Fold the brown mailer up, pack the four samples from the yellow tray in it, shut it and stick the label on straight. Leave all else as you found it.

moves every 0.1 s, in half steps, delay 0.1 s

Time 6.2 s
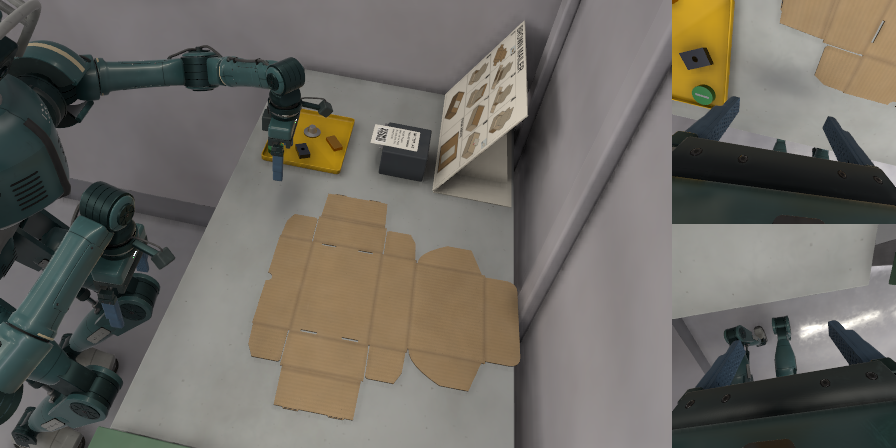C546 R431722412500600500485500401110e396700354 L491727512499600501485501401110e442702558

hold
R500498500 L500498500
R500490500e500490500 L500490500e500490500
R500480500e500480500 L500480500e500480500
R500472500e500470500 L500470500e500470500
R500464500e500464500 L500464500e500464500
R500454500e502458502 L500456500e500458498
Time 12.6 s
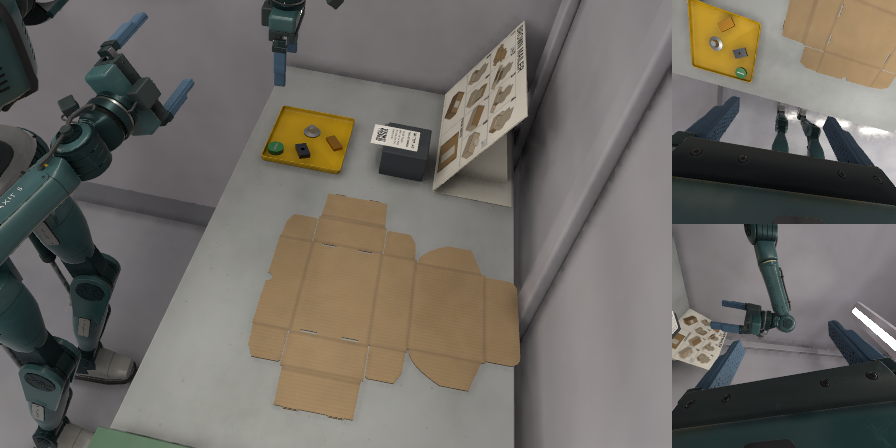C546 R453630459547480586462408500110e385655350 L492667512499600501485501401110e442643558

R587522452550542567500
R579534446554540569500e512524514
R571548442556540569500e514520516
R559558442558542569500e514524518
R545568445556542567500e514526518
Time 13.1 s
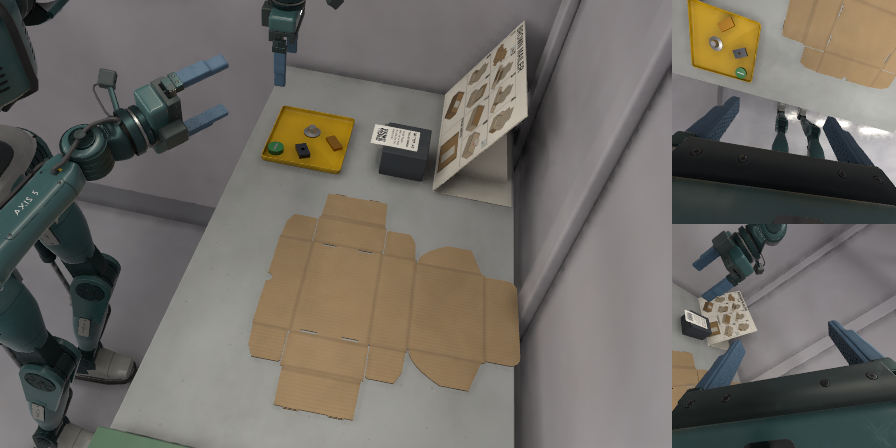C546 R474640444585491551517412456110e389661354 L491667512499600501485501401110e442643558

R533580447554542565500e512526518
R519586452550542561500e510526516
R505588456545540557500e508524518
R491586462539540553500e508522516
R481586464535542551500e508522516
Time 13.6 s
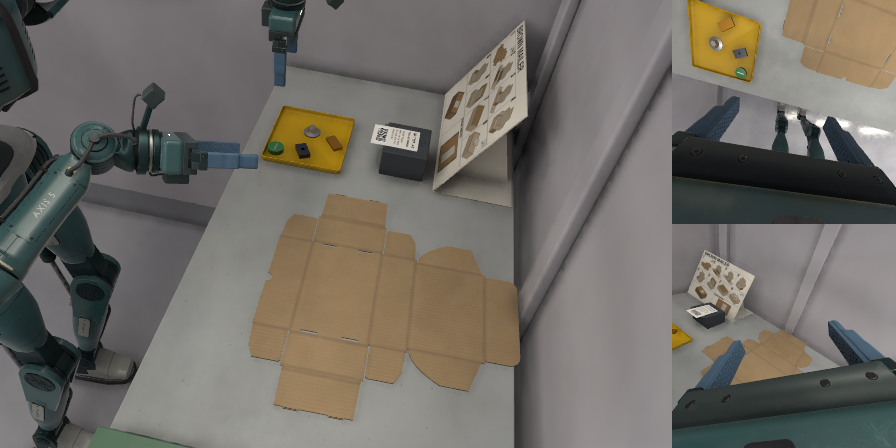C546 R480662431594528519529459414110e391668359 L492667512499600501485501401110e442643558

R473580469531540547500e508522518
R467574473527538543500e506520516
R463566477521536539500
R462560481517532536500
R460552483515530534500
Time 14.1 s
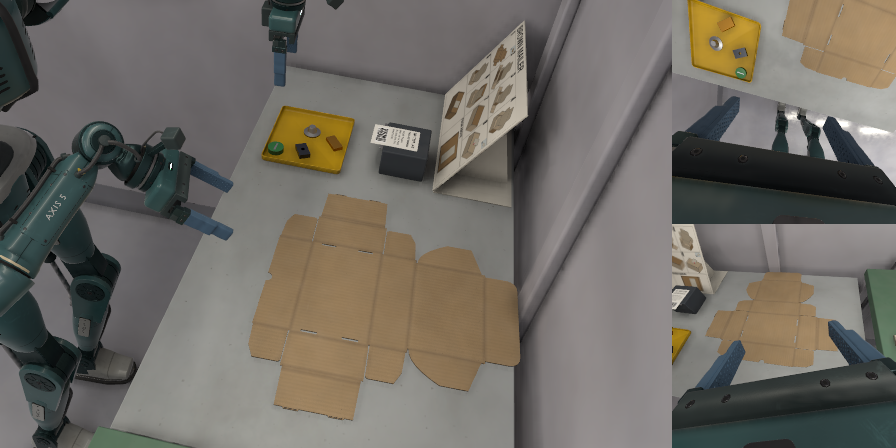C546 R471682423578562498505492400110e392674363 L491667512499600501485501401110e442643558

R462542485511526530500
R464536489509522524500
R468528491507520520500
R472524493504516518500
R480518495502512514500
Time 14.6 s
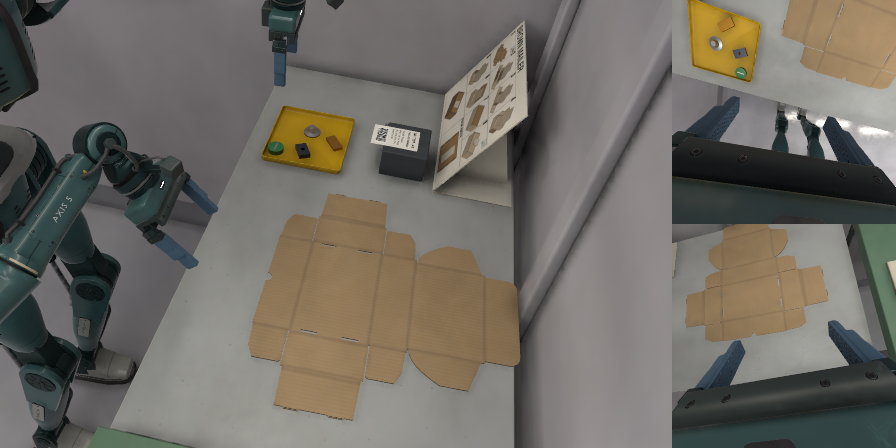C546 R461693420560579489483499401110e393677365 L491667512499600501485501401110e442643558

R486512496500508510500
R492506496500506504500
R496502498
hold
hold
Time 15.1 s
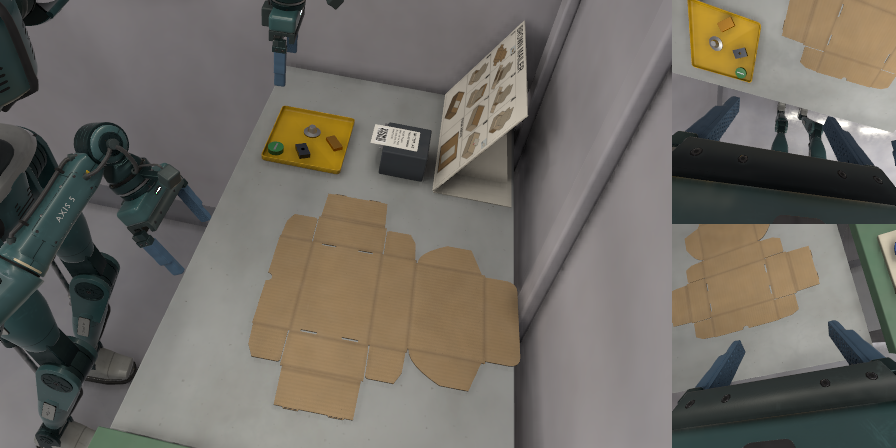C546 R458695419555583487477499403110e393678366 L491667512499600501485501401110e442643558

hold
B506498501
B520495504
B535491507
R508504498500500502500 B546488509
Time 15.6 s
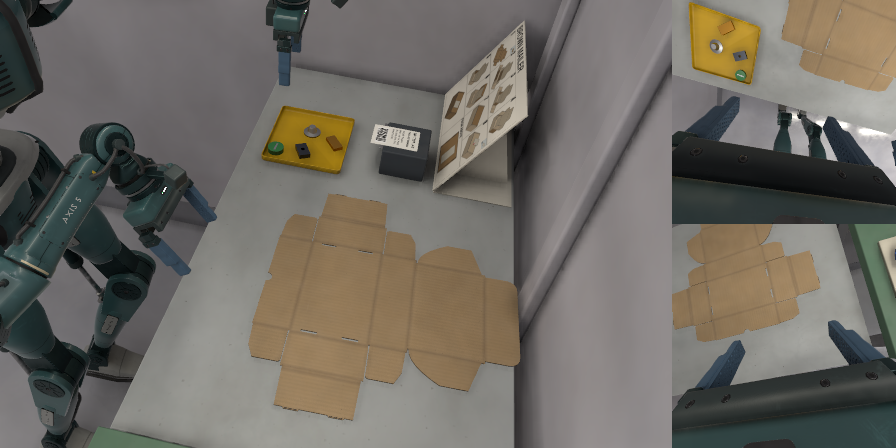C546 R466695417555582487479499402110e401678363 L498666510500600501486501401110e449643556

B552486510
B551486510
B544488509
B533492507
B518496504
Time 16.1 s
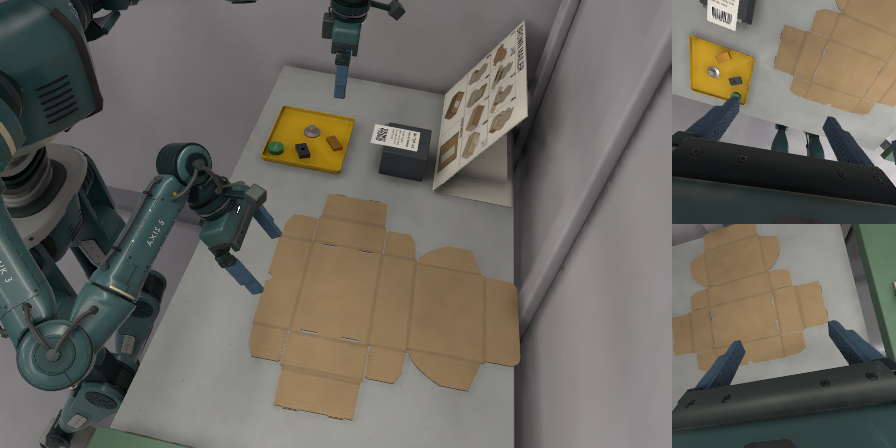C546 R493695411555583489482499402110e430678355 L522667505499600501490501401110e470643549

R496498502
hold
hold
hold
hold
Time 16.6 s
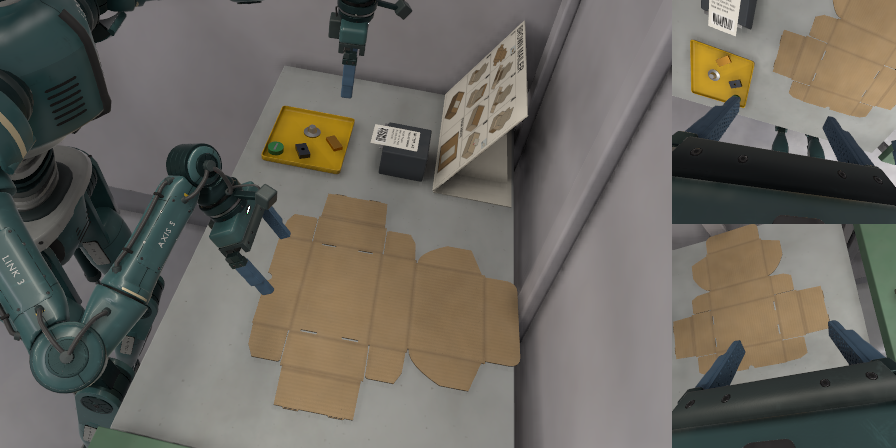C546 R493695411555583489482499402110e431678355 L522667505499600501490501401110e471643549

hold
hold
R518516512500500500495 L490510494500484500490
R541536525500500500489 L476526487500468500475e492506516
R561554536 L453552477500458500500e485504532
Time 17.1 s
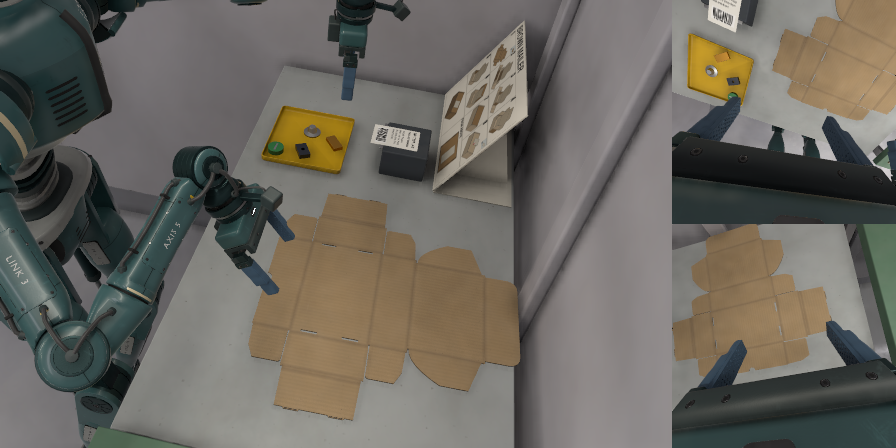C546 R498699414555583489482499402099e433679358 L520669503500600501502501400099e470644551

R571566540500500500495 L431574466500452502474e479496543
R577574542 L419588460500452502500e481498536
R579578544502500500495 L417590460500454502480e483518526
R581578544 L417592460500456502500e486538514
R581576544500500498495 L417592460498456502484
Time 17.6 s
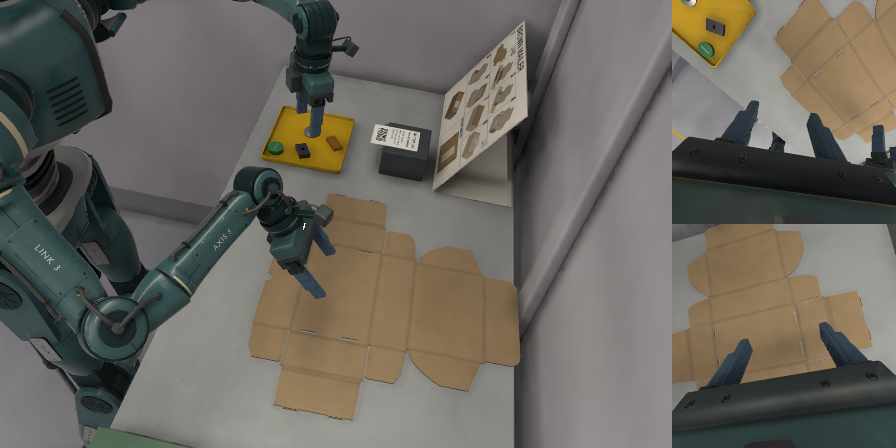C546 R519719425554583489482499402089e441684374 L499692494499600502544502410061e466647558

R577576542500500498500 L417588460498456502500
R573574540502500498496 L417588460500456502484
R555566531 L419588460500458502500
R535558521 L417590460500456502484
R516536512500500500500 L415588460500456500500
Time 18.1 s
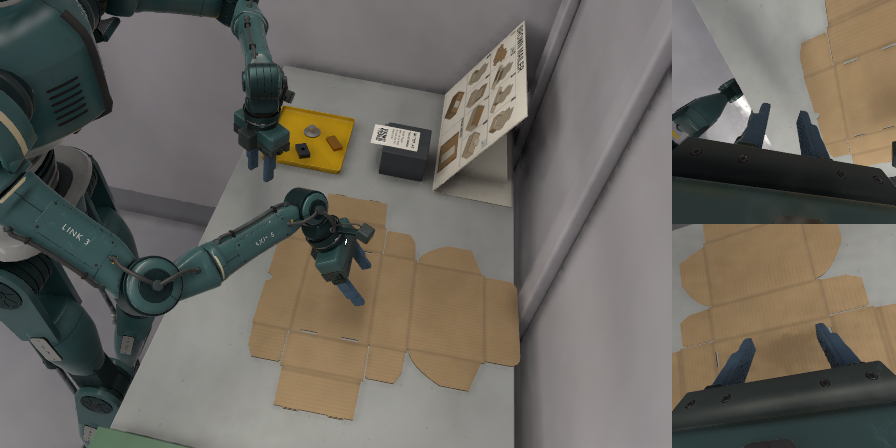C546 R535737434555583489482499402080e447685392 L476717483497600501576503436028e463663555

L417586462500456500482e487558472
L419588462500454502500
L425586464500452502485
L447570473500456500500
L470550487500464500500
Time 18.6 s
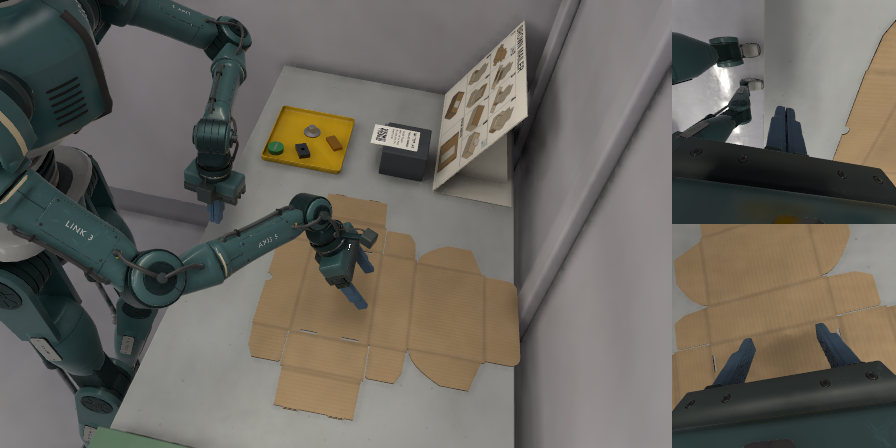C546 R536739434555583489482499402080e447685393 L456740473497600501596503473000e457680547

L486526494500480500500e480528497
hold
L500500500
L502500500500500500500
R500504500 L500500500
R502522500
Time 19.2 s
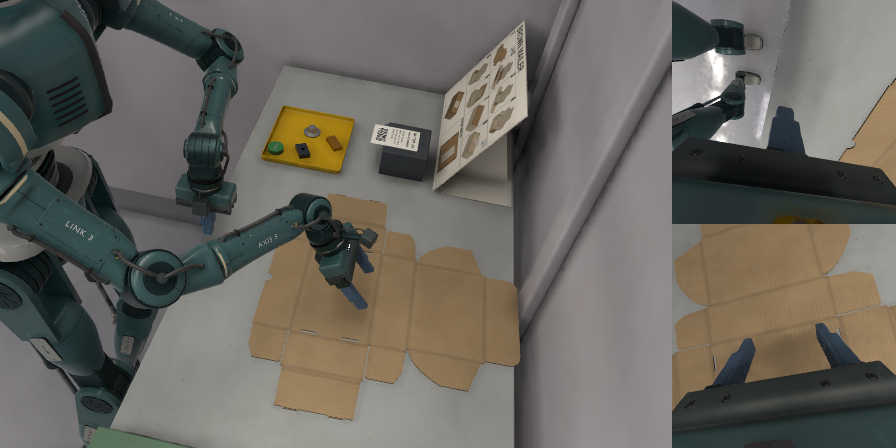C546 R536739434555583489482499402080e447685394 L455743472497600501598503482000e455684547

R502540502
R502548502
R502548500
R502534500
R500522500
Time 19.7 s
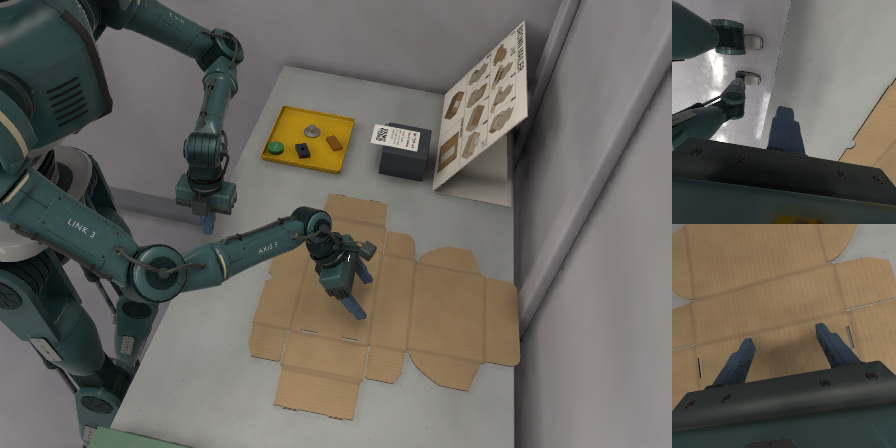C546 R536750435555583489482499402080e446687399 L455743472497600501598503482000e455684547

R498516502
R496516502
R480514505502498508500e500500492
R460514507504498518500
R444516509507500524500
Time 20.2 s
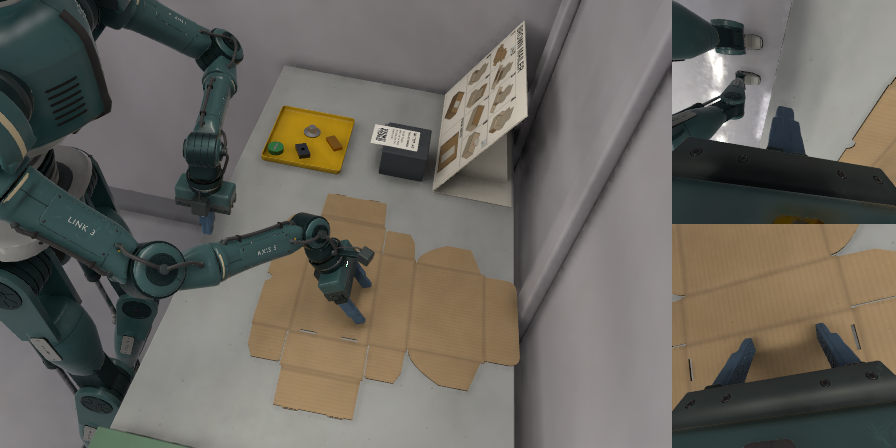C546 R535752435553584489483499402080e446687397 L455743472497600501598503482000e455683547

R434516512507502528500
R430516514507502532500
R432516514507500532500
R438516512507500528500
R446514509505502524500
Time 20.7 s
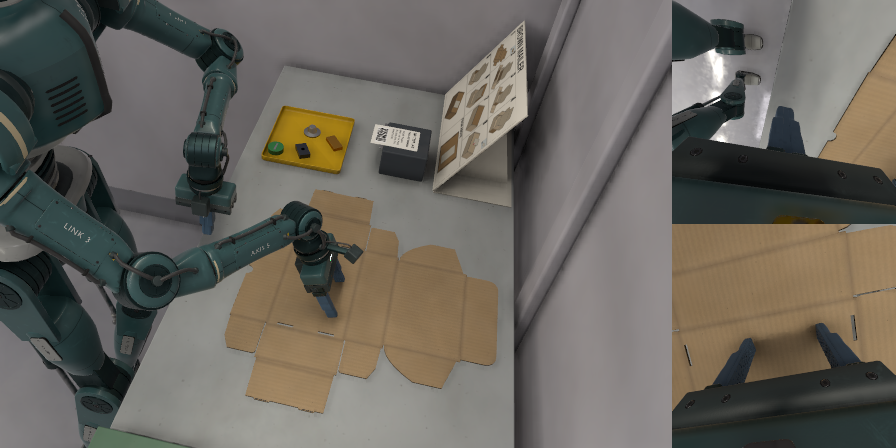C546 R519752439533594493483499401080e444690395 L455743472497600501598503482000e455684547

R464514505504502516500
hold
hold
R492512498
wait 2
R474512501502502508500
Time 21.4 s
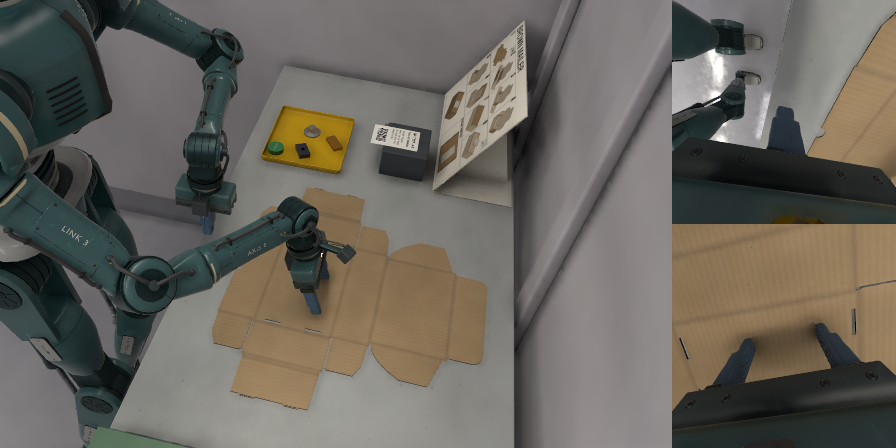C546 R514752440525597494483499402080e443690394 L454743472497600501598503482000e455684547

R454514503502504514500
R442514505504506518500
R434514508505506520500
R438514508504506518500e484512486
R446514505504506516500
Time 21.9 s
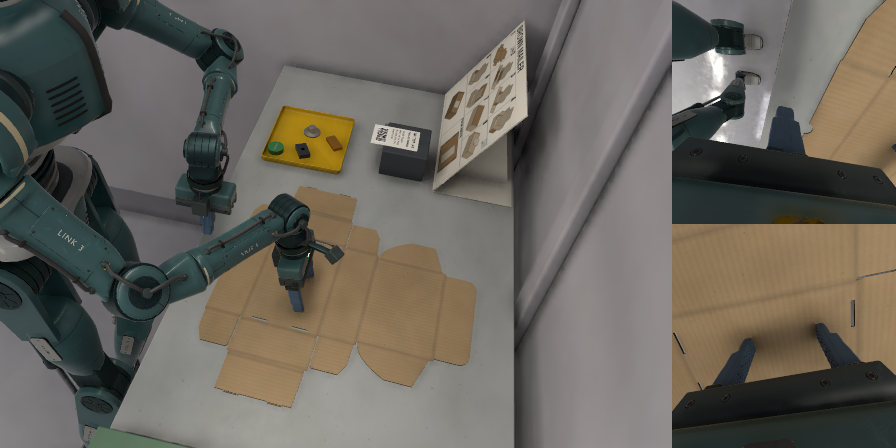C546 R502753441514599496479499402080e439693392 L455743472497600501598503482000e455684547

R468516501
R490520498
R496520498502500504500
hold
hold
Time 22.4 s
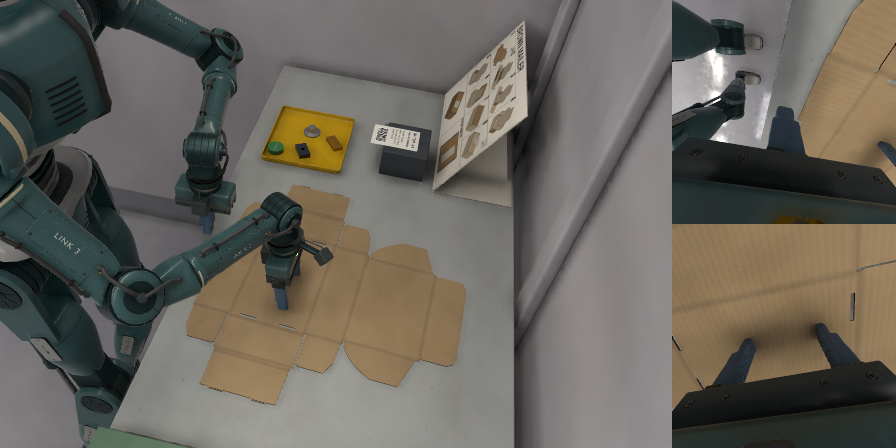C546 R498753442509600497477499403080e439693392 L454743472497600501598503482000e455684547

R498502500 L502500500
R500486500
R508484500500502500500
R516488500500504500500
R520498499500506500500
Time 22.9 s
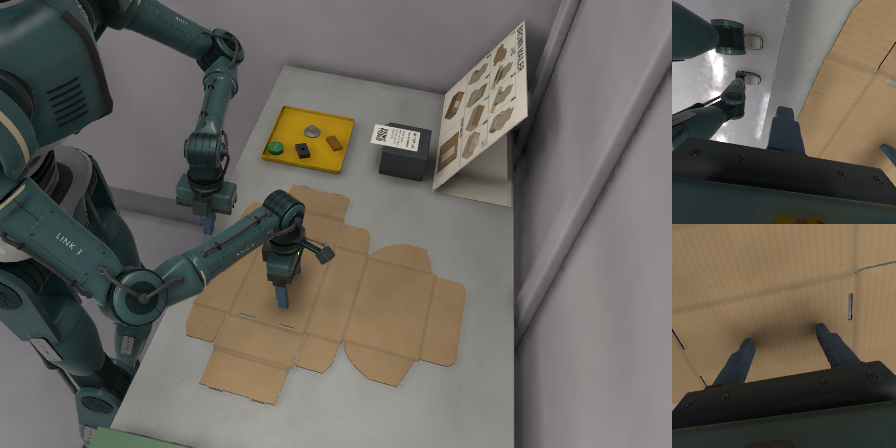C546 R499751442508600497476499403080e440693392 L455743472497600501598503482000e455684547

R518502502500506500500
R510510500
R504516500 L502504502
R500522500 L508516510500506500500e488508510
R500520500 L515528522500510500500e476514519
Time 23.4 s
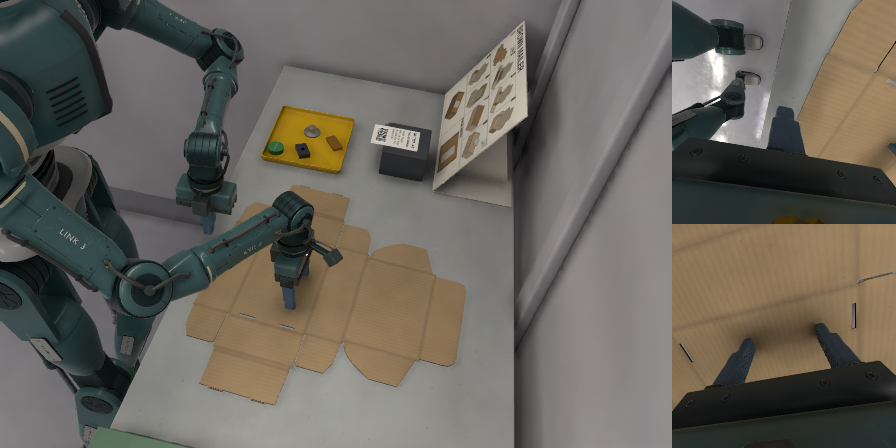C546 R502753442508600496473499404080e441692394 L455744473497600501598503481000e454684547

R500520500 L521534525500512500500e481510520
L521534523500510500500e488502518
L514528514500506500500e494500510
L506522506
L504518500
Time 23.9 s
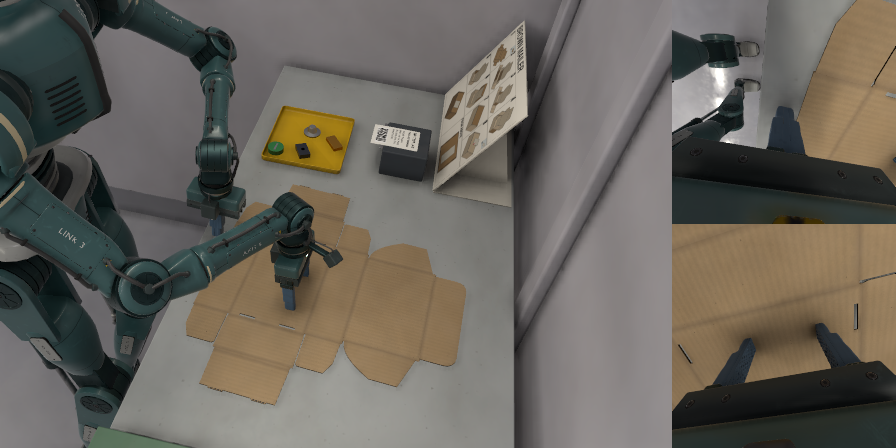C546 R502753442508600496473499404080e441692395 L459752478497600501596503473000e451685551

L502516500
L502512500
hold
hold
L508506498
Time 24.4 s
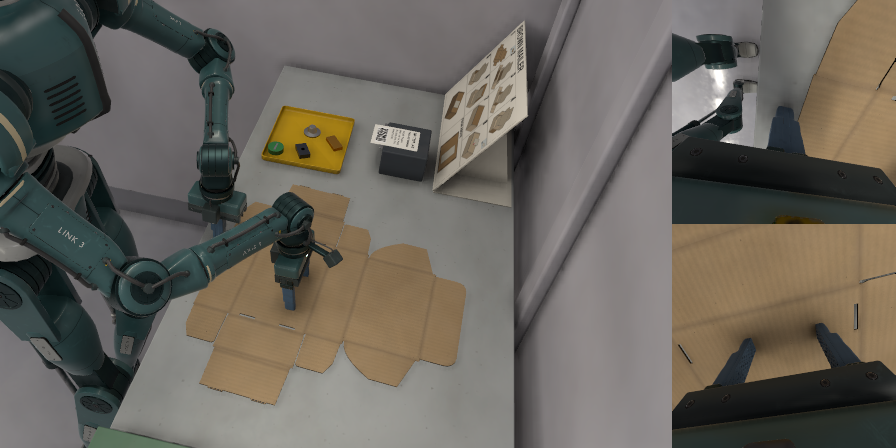C546 R502753442508600496473499404080e441692395 L459754478497600501596503473000e450686550

L516506496
L524506493
L528504493
L522498495
L516490498
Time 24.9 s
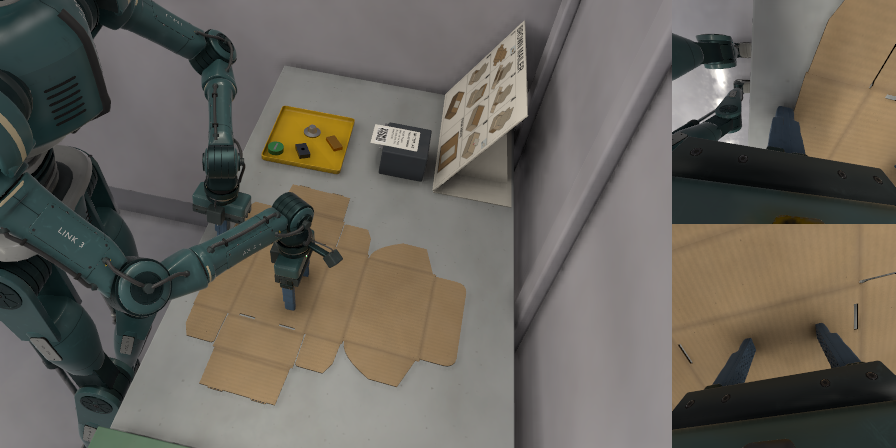C546 R502753442508600496473499404080e441692395 L462754477496600502596504473000e451686549

L512476496496500494500
L514466494494500486500
L522458491491500474500
L530454489489500466500
L542454485487500460500e480510515
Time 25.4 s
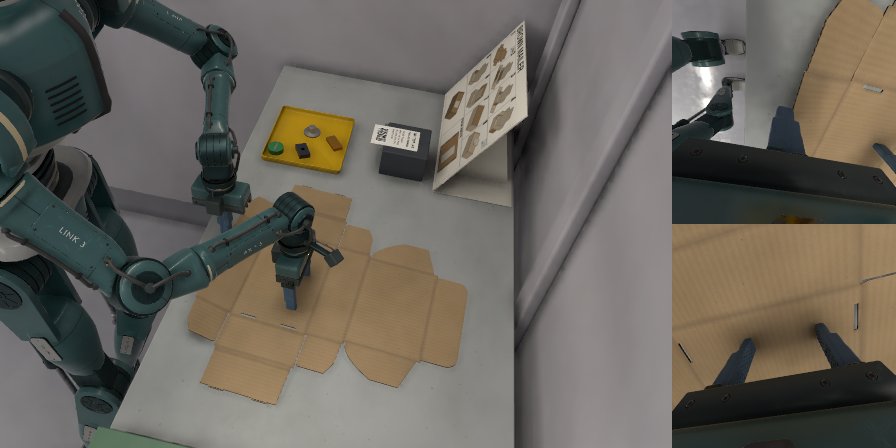C546 R503753442509600496473499404080e442692395 L465746477512599497595488473000e451684552

L554460483487498454500e466528511
L554476485487498454500e458534507
L556488487487500456500e454536507
L556500487489500460500e456534501
L554510485491500466500e462530495
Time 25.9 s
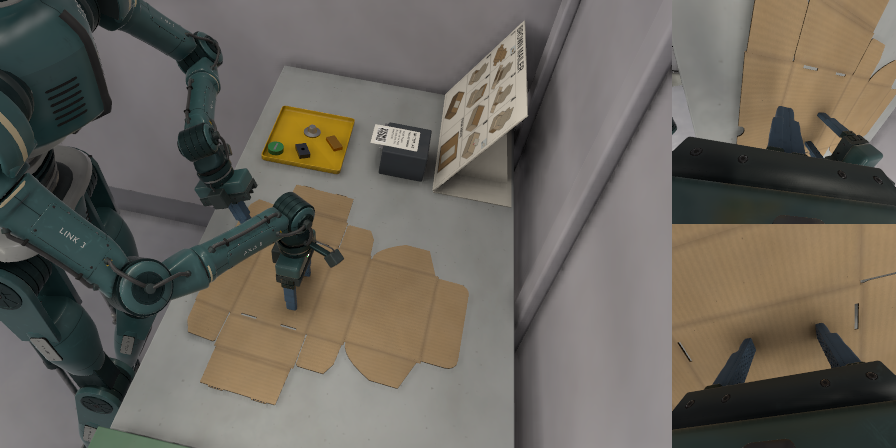C546 R503753442509600496473499404080e442692395 L479740472550586486583449477000e440692554

L548516485493500474500e468526491
L544520489496500484500e472526487
L538524491e480524483
L532526493500500502500e485520480
L522522493502500506500e493514478
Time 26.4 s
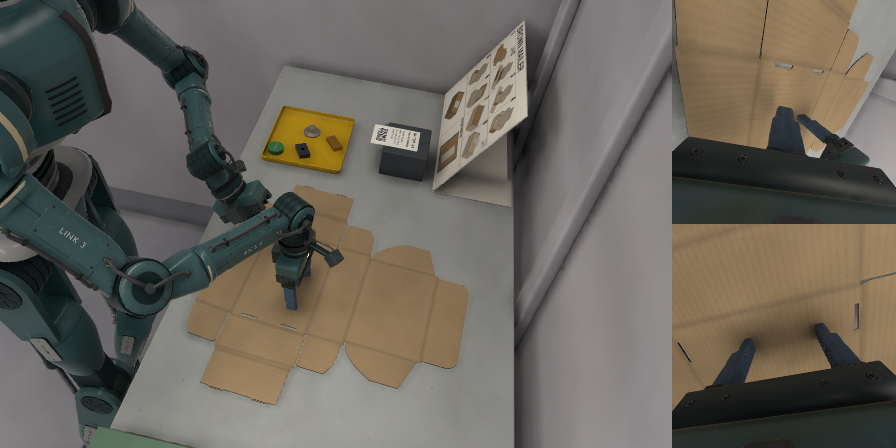C546 R503753442509600496473499404080e442692395 L490746469559579484576438478000e434699550

L514518496502500510500e500508482
L508510498
L500498500500500504514
L492464502502500508500
L480436507504500516526
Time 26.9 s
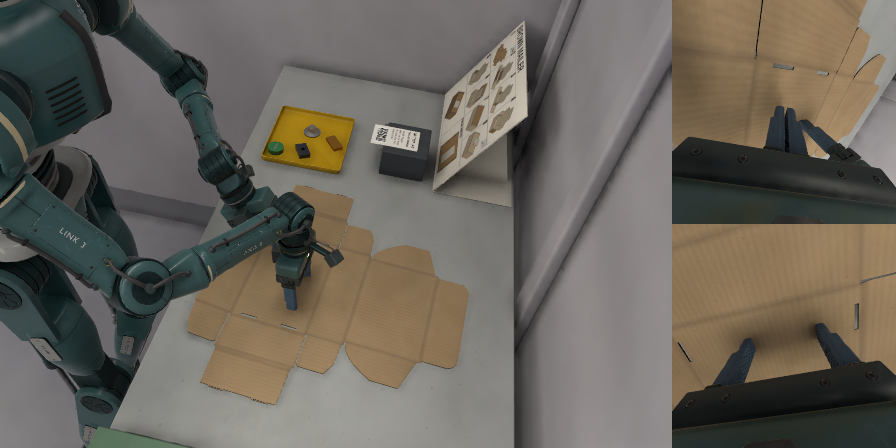C546 R503753442509600496473499404080e442692395 L491744469554583485580444478011e435699547

L450442515507500526500
L427462526509500532513e506490512
L439478542507500526500
L459484559504500518508
L466488577502500516500
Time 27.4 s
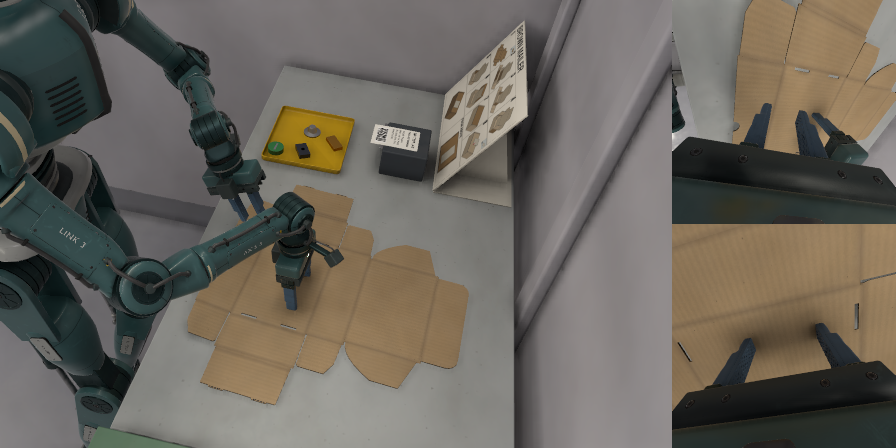C546 R503753442509600496473499404080e442692395 L476734478535593490590464475041e435696554

L464488587502500518508
L464498593502500518500e470452581
L470516589505500520508e468448577
L486548564503500520500e473470543
L501574534502500518505e486496510
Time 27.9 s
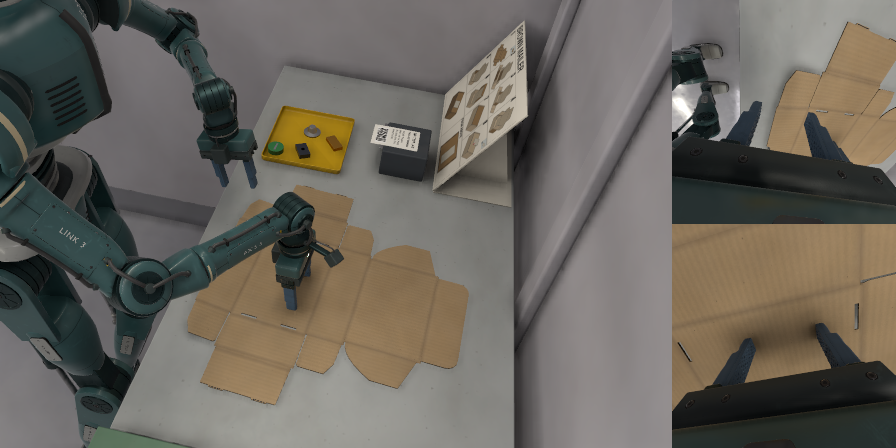C546 R503753442509600496473499404080e442692395 L468737500518598492595480474057e426685573

L508580518502500516500
L510568510502502512500
L504538504
L502512502500500502500
hold
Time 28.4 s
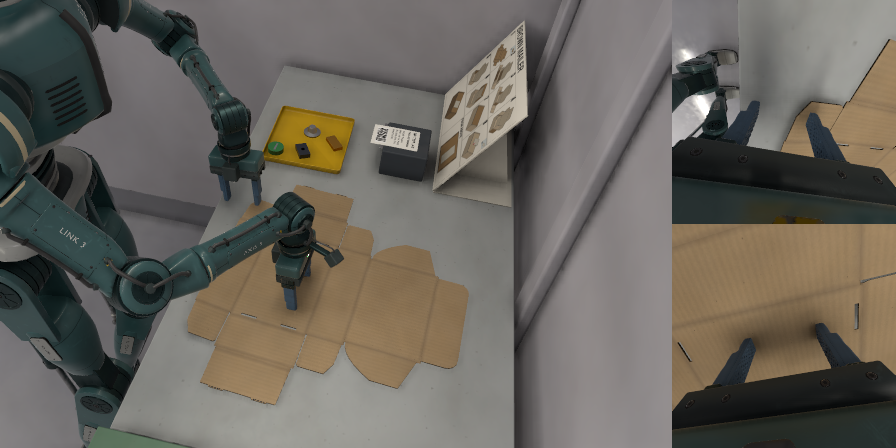C546 R503753442509600496473499404080e442692395 L469750503509599493596489473062e426688571

L502500500
L500498496500500500485
L488492484502500504500
L477488467504500506468
L473492449506502508500
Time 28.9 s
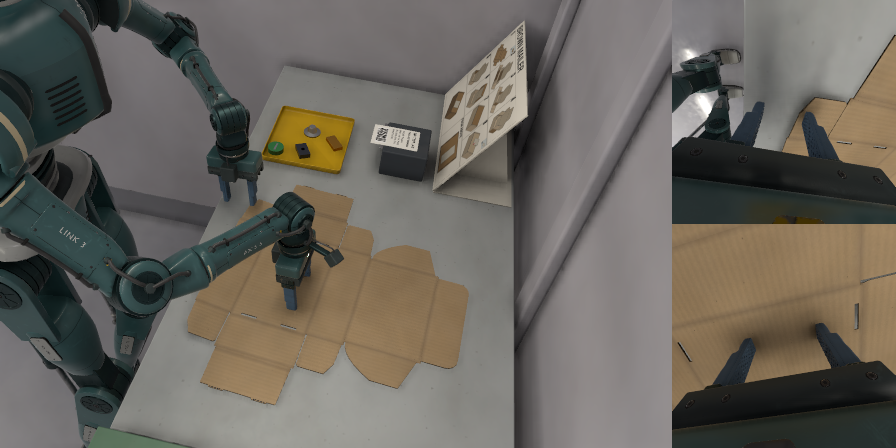C546 R503753442509600496473499404080e442692395 L467749499507600494596492473042e427690568

L472500439506502510467
L476508433506500510500
L482514432506500510476
L486516438506502508500e522524439
L489514450504502506500
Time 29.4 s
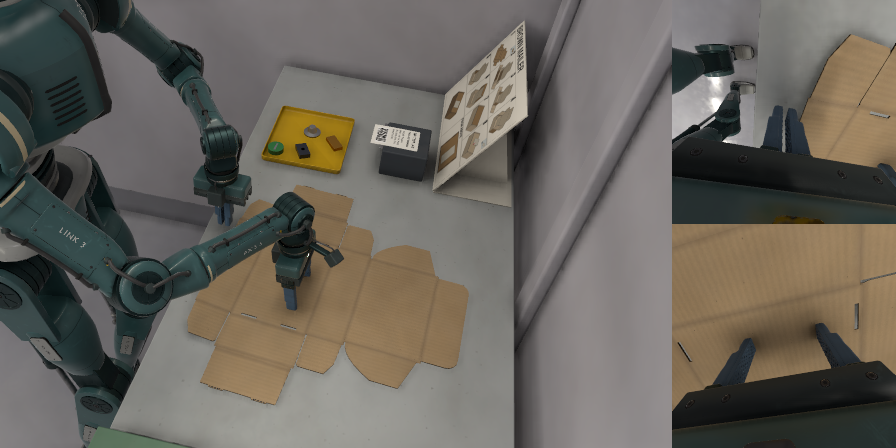C546 R503753442509600496473499404080e442692395 L461751482499600500596501472000e433699551

L499516470502500504500
L508518490
L516512496
L520502493
L520490493
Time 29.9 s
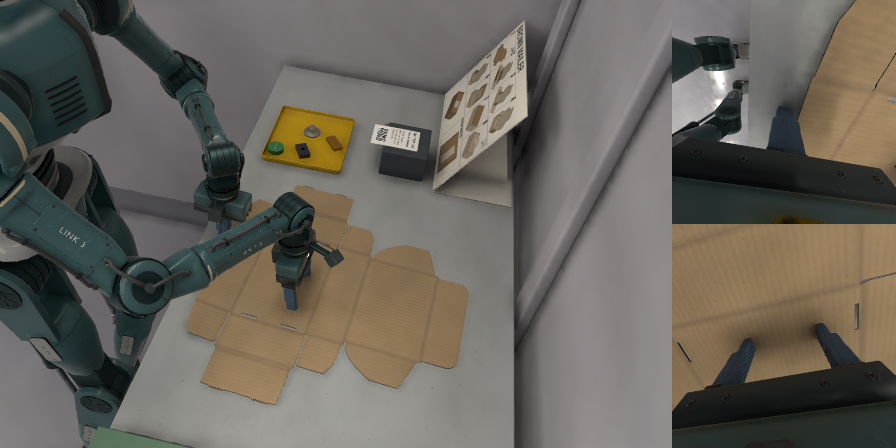C546 R503753442509600496473499404080e442692395 L463754478497600501596503472000e435700546

L516480498
L518472496496500492500
L522470495494500484500
L524466493493500476500
L530464493491498468500
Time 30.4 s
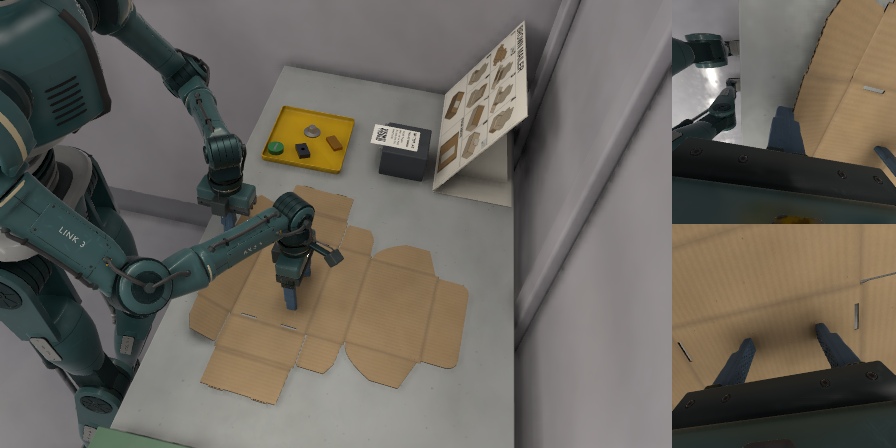C546 R503753442509600496473499404080e441692395 L466747477506600499596494471000e436699547

L536464489487498462500e497492524
L540468489487500460500
L530480491491500472500
hold
hold
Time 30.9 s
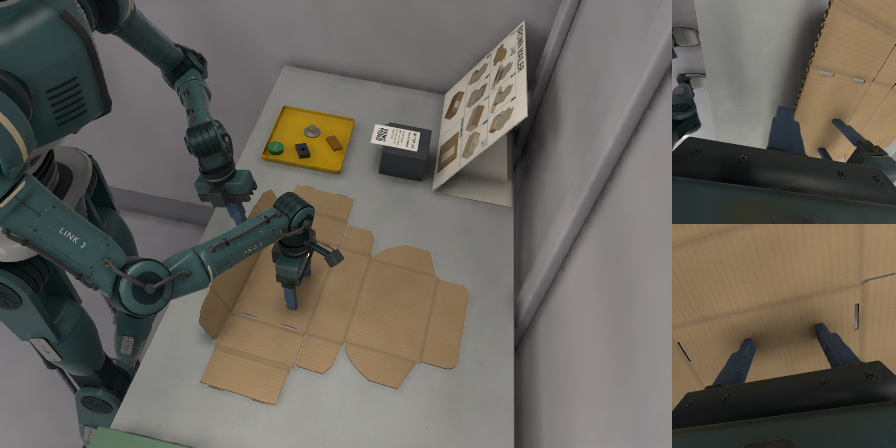C546 R503753442509600496473499404080e442692395 L472741475531595491591468473000e434698551

L504498500
L508496498498500496500
L528494493493500480500
L548494487489500466500
L558502485489500462500
